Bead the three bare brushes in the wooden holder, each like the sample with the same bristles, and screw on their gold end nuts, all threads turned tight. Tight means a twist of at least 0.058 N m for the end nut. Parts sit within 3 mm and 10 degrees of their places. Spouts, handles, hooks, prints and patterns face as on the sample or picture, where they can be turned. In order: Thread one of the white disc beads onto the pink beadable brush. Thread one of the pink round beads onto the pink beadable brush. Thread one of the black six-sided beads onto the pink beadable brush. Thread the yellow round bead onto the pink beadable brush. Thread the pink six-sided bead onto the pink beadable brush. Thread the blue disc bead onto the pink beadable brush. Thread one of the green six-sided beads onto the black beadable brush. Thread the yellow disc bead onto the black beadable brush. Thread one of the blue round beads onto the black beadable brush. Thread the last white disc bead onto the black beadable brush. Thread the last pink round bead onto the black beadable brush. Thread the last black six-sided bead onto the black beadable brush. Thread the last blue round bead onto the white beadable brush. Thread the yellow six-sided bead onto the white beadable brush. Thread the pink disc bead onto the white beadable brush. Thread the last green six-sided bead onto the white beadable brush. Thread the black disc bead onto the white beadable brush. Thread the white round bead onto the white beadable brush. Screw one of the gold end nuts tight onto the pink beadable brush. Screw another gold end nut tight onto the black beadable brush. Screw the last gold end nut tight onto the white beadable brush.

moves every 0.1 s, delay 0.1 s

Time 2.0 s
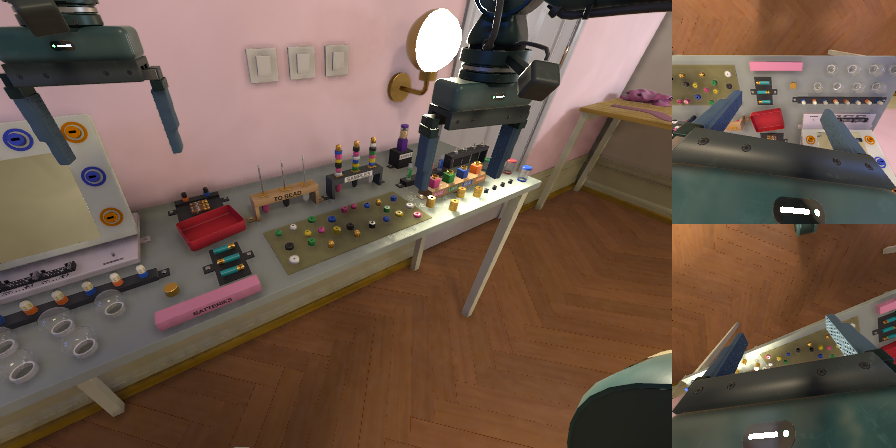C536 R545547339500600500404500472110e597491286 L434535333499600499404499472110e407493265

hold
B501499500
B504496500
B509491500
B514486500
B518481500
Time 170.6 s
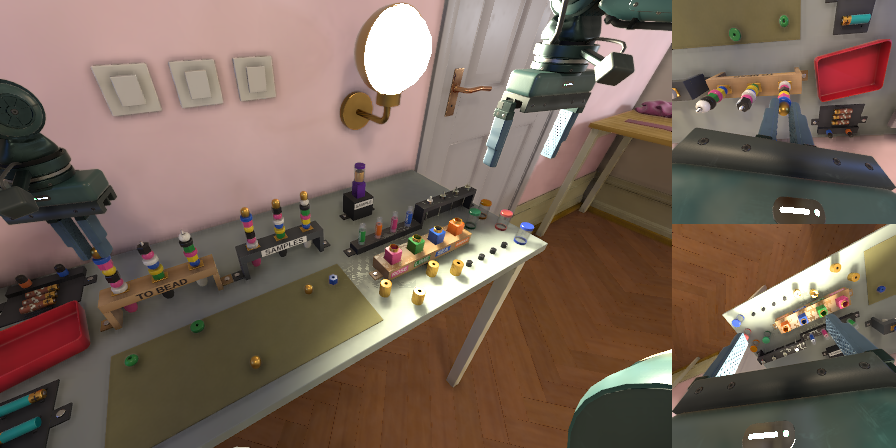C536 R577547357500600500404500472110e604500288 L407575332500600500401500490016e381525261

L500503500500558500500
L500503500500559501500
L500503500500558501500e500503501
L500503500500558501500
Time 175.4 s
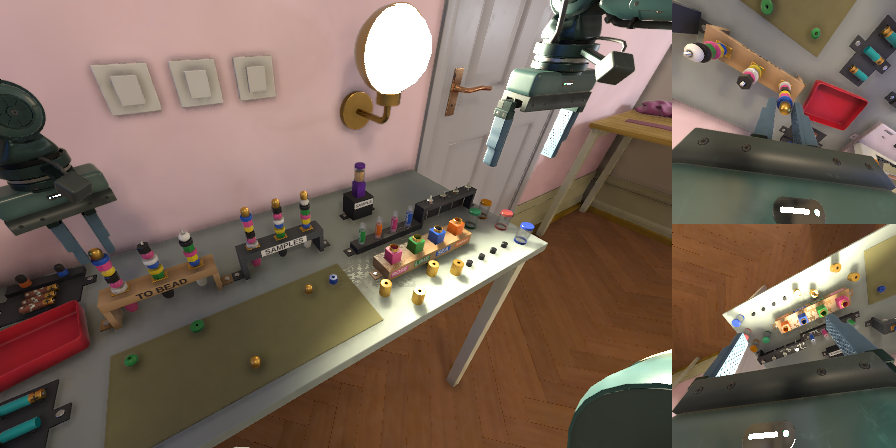C536 R577546357500600500404500472110e604500288 L407576332500600500432500427023e381525261

hold
hold
hold
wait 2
L500500500500523500500e500498499
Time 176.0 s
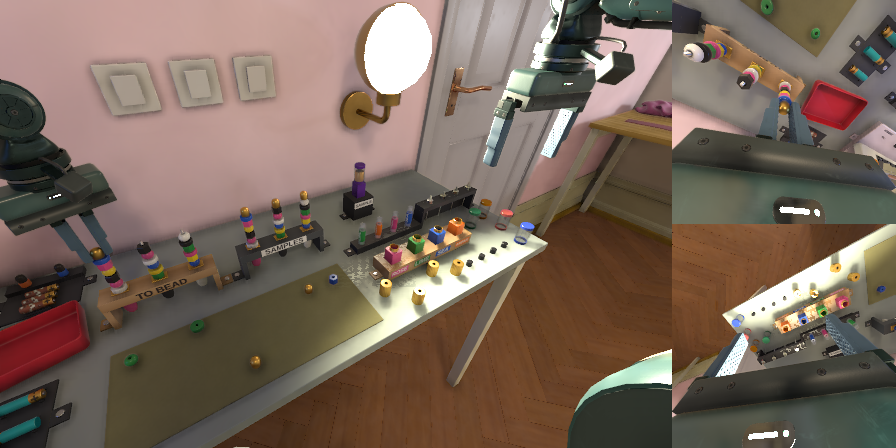C536 R577546357500600500404500472110e604500288 L407576332500600500432500427015e381525261

L500500500500546501500
L500501500500557501500
L500501500500559501500e500504502
L499502500500558500500
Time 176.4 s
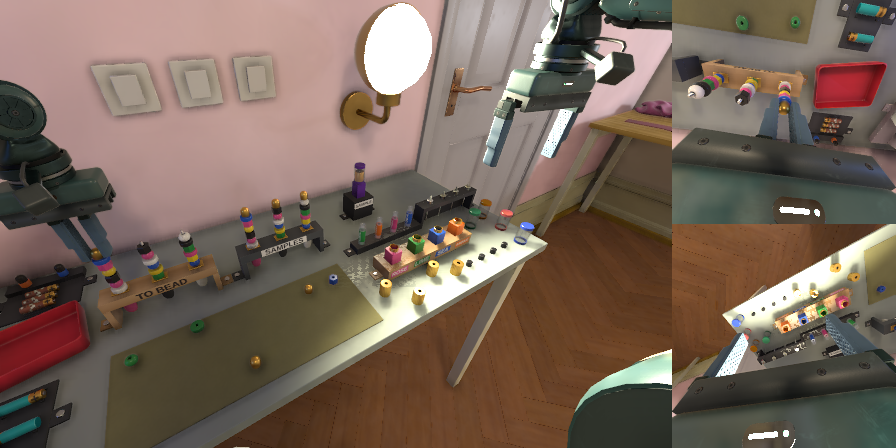C536 R577547357500600500404500472110e604500288 L407576332500600500402500480015e381526261

L499502500500558500500
L500502500500558500500e500503501
L500502501501559501500
L500502501501559501500
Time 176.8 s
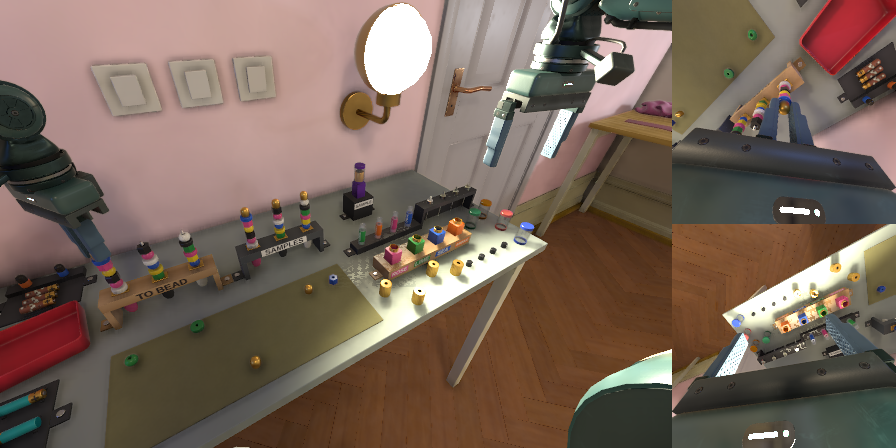C536 R577547357500600500404500472110e605500288 L407576332501600500414501551015e381527262

L500502500500559501500e499503499
L499502500500558501500
L500502500500558500500
L500502500500558500500e500501500
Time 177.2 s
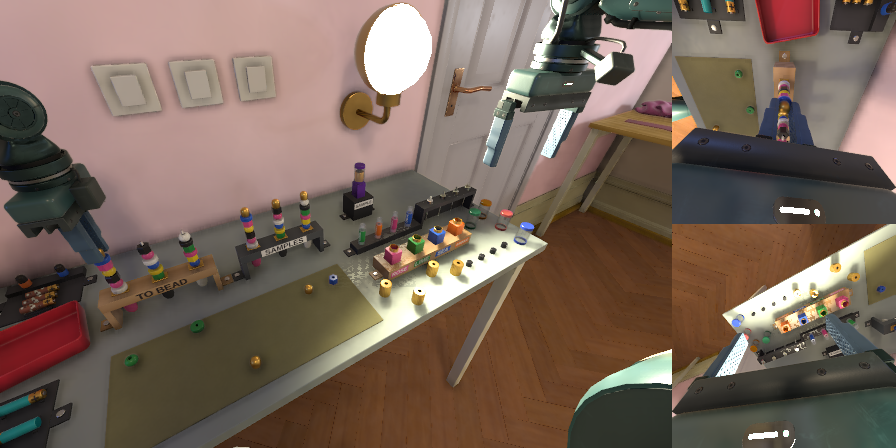C536 R577547357500600500404500472110e604500288 L407576332500600500480500598015e381528262

L500502500501559500500
L500502501501558501500
L500502501501559500500
L500502501500559500500e500502500
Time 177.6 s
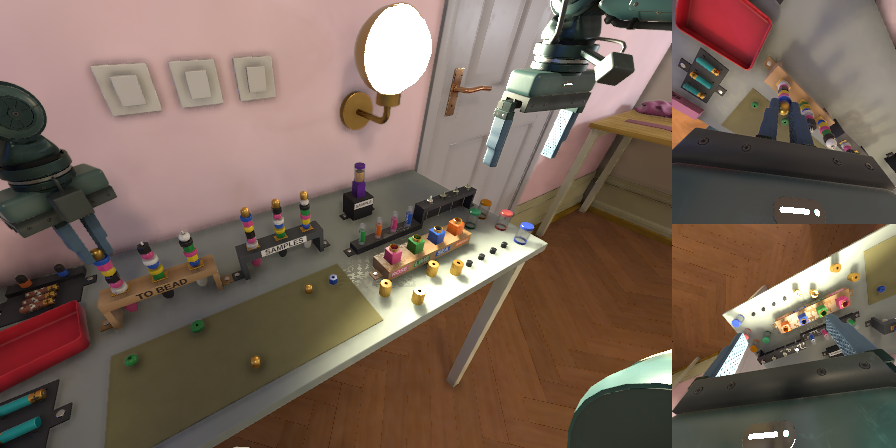C536 R577547357500600500404500472110e605500288 L407576332500600500567500574015e381530262

L500502500500558500500
L500502500501558501500
L500502500501554500500
L500502500500536500500
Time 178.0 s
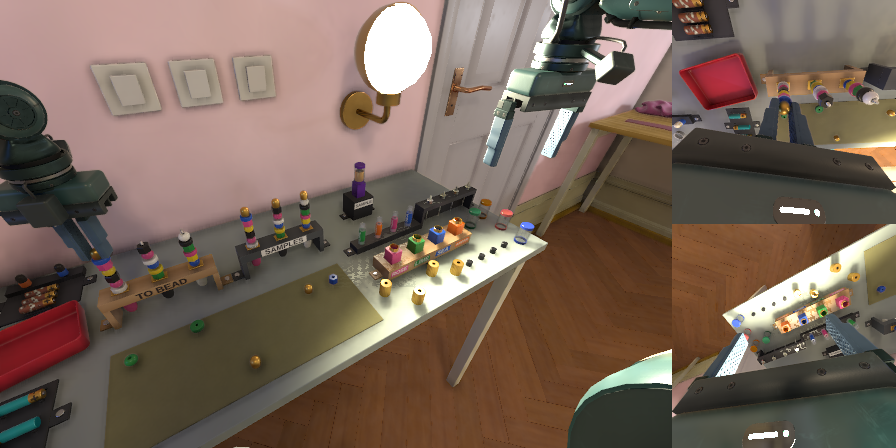C536 R577546357500600500404500472110e604500288 L407576332500600500599500511015e381530262

Le500497499
hold
hold
L500502501500500500510
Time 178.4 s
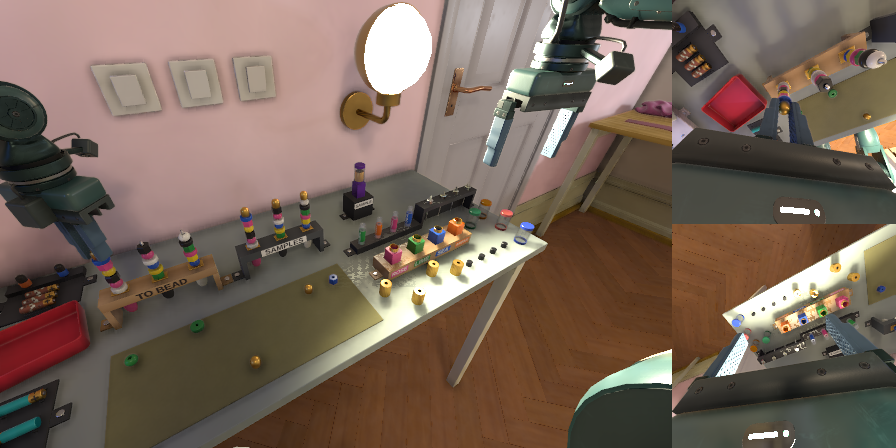C536 R577546357500600500404500472110e604500288 L407576332500600500598500479015e381530262

L500502501500500500508
L500501500
hold
L500499500500496500500
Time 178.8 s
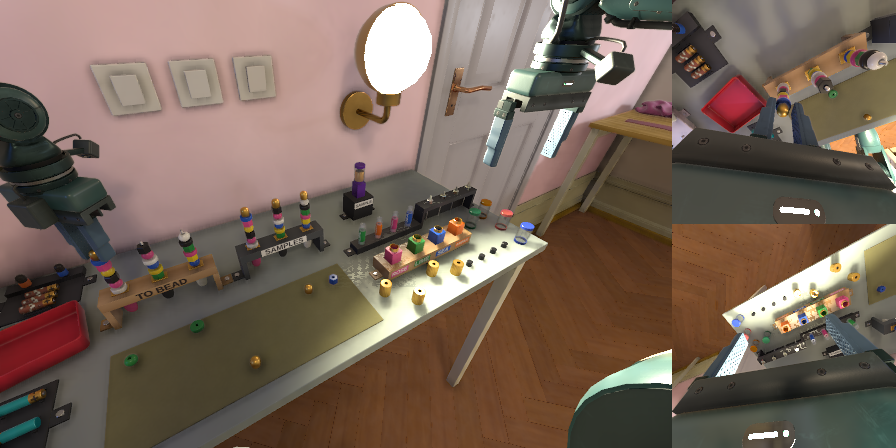C536 R577546357500600500404500472110e604500288 L407576332500600500598500479023e381530262

L500499500500477500500
L500499500500456500500
L500499500500444499500
L500500500500441499500e500496499
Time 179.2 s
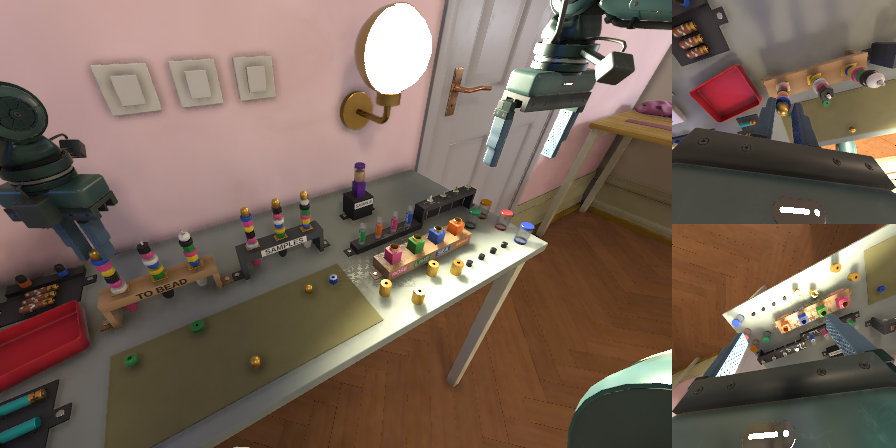C536 R577546357500600500404500472110e604500288 L407576332500600500599500510023e381530262

L500500500500441500500
L500499500500442500500
L500499500500442500500
L499500500500442499500e500496499
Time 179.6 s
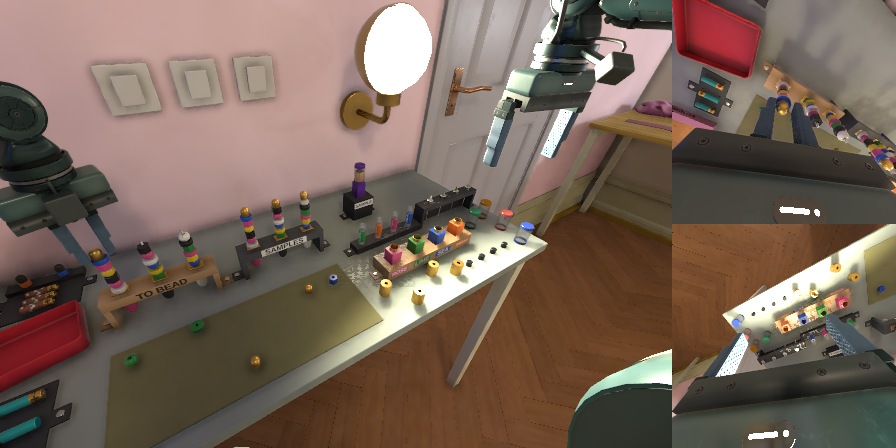C536 R577547357500600500404500472110e604500288 L407576332500600500559500581023e381529262

L500500500500441499500
L500499500500441499500
L500500500499441499500e501496500
L500500500499442500500
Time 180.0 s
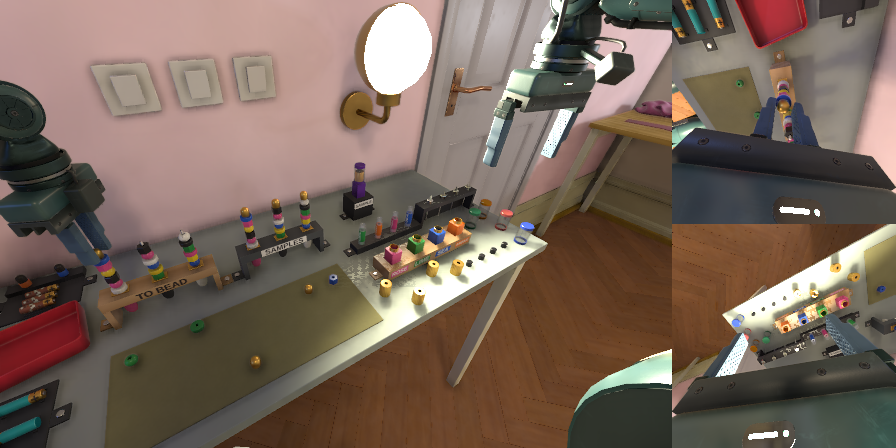C536 R577547357500600500404500472110e604500288 L407576332500600500470500595023e381528262

L500500500500442500500
L500500500500441500500e500497499
L500500500500442499500
L500499501500441499500
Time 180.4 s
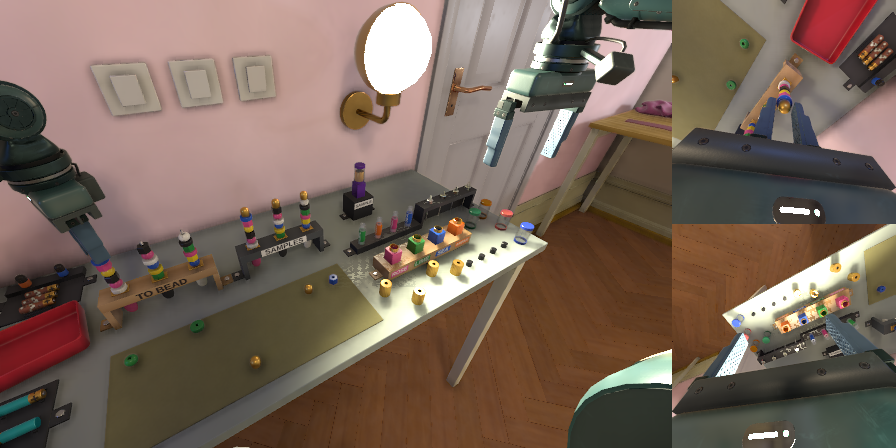C536 R577547357500600500404500472110e605500288 L407576332500600500414500551023e381527261

L500501500500442499500e501495500
L500501500500441500500
L501500500500441500500
L500499500500446499500
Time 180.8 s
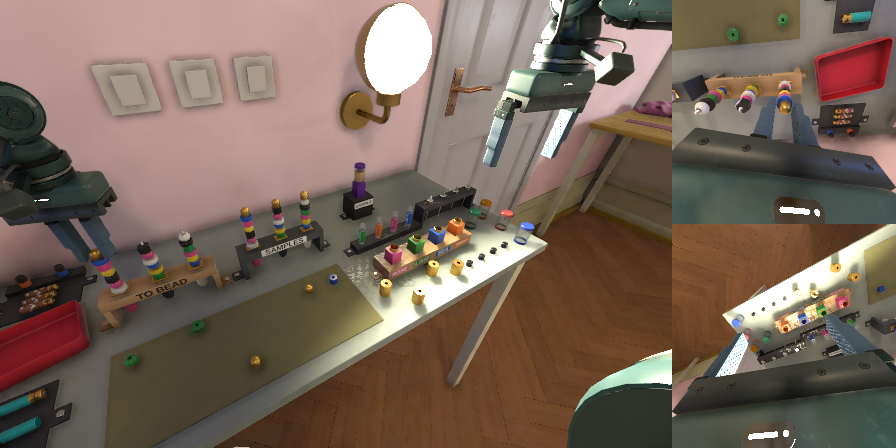C536 R577547357500600500404500472110e605500288 L407576332500600500404500470023e381525261

L500500500500465499500e501496500
hold
L500500500500497500500
hold
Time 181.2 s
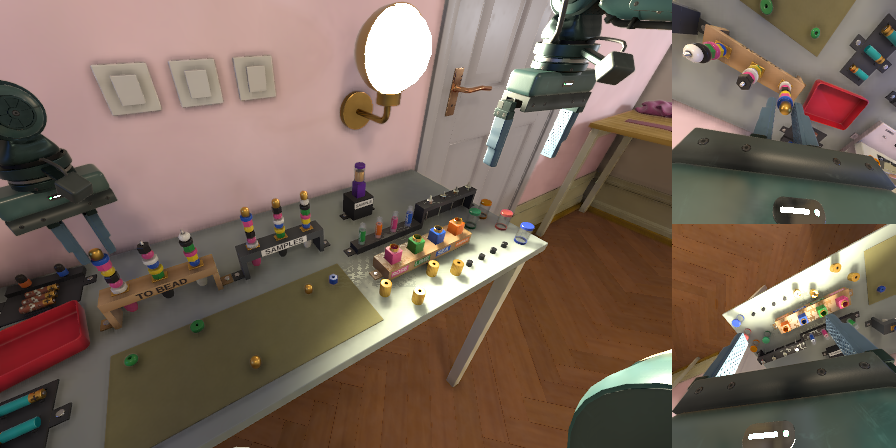C536 R577546357500600500404500472110e604500288 L407576332500600500432500427023e382524261

hold
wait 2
L500500500500501500477
hold
hold
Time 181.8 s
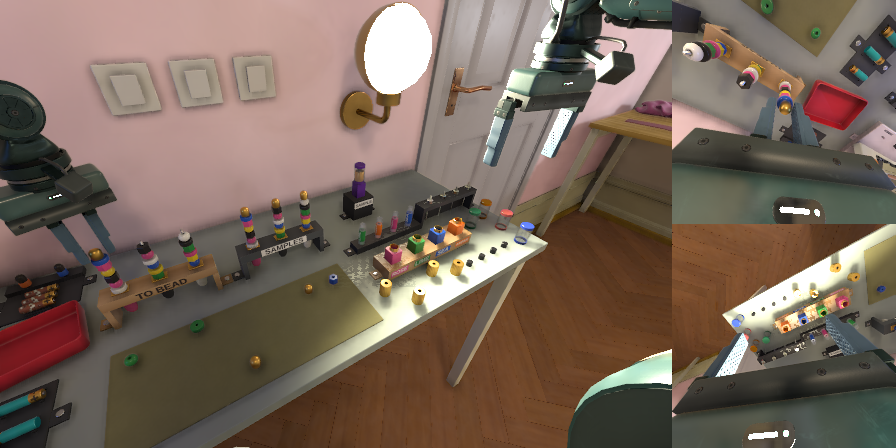C536 R577546357500600500404500472110e604500288 L407576332500600500432500427022e382524261

hold
hold
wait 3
L500500500500523500500
L500501500500546500500
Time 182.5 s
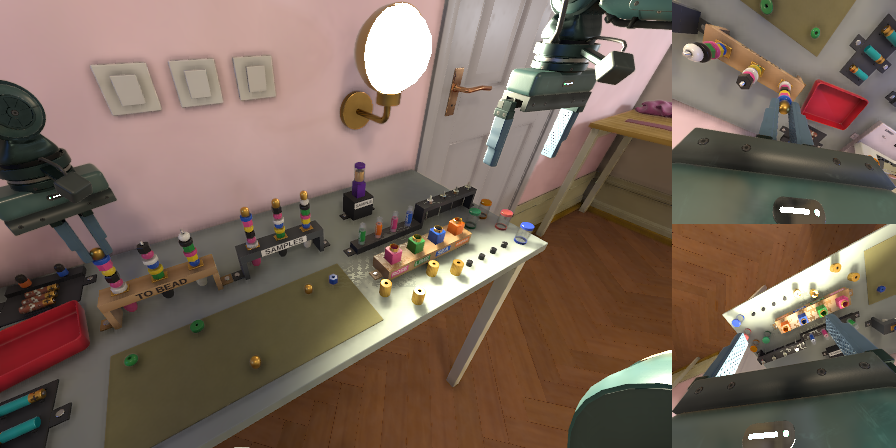C536 R577546357500600500404500472110e604500288 L407576332500600500432500427015e382524261

L500501500500557500500e499504500
L501501500500559501500
L501502500500559501500
L501502500500559500500e499504500
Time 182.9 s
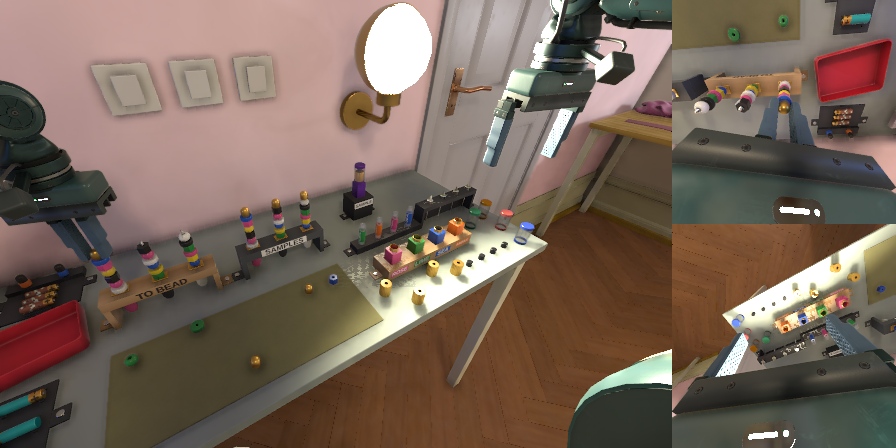C536 R577546357500600500404500472110e605500288 L407576332500600500400500501016e381526262

L500502500500559500500
L500502500500559500500
L500501500500559500500e500503501
L500501500500558500500
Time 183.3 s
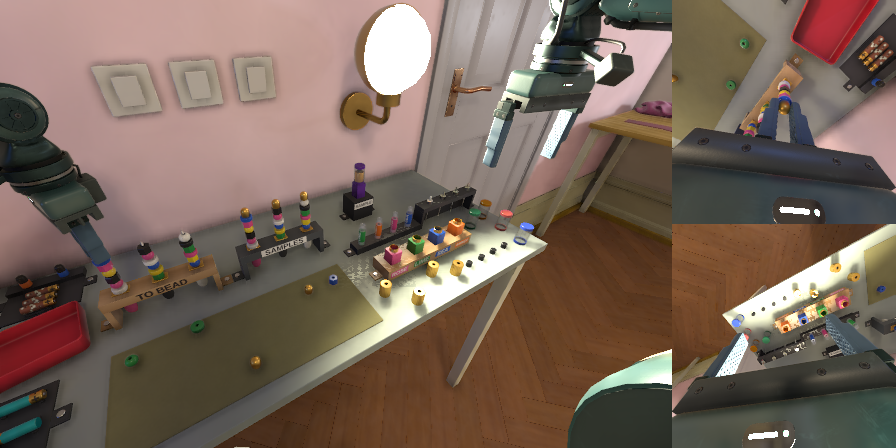C536 R577547357500600500404500472110e605500288 L407576332500600500434500575016e381528262

L499501500500558501500
L499501500500559501500e500501500
L500501501501560500500
L500501501501559500500
